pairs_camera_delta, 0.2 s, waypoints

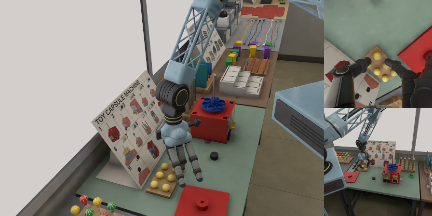R 49 192 1068, 6 85 52, 38 46 -81, 36, tips 0 -31 176, 30 125 156, 0 29 178, -30 122 159. Camera 785, -7 -85 -52

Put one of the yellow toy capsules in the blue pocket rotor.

position x=+2 y=+23 z=+16 rotation rx=-0.1 ry=-0.1 rz=+0.0 grip=+1 thumb thumb_x=+0 thumb_y=+0 thumb_z=+0 index index_x=+0 index_y=+0 index_z=+1 middle middle_x=+0 middle_y=+1 middle_z=+1 ring ring_x=+0 ring_y=+3 ring_z=-3
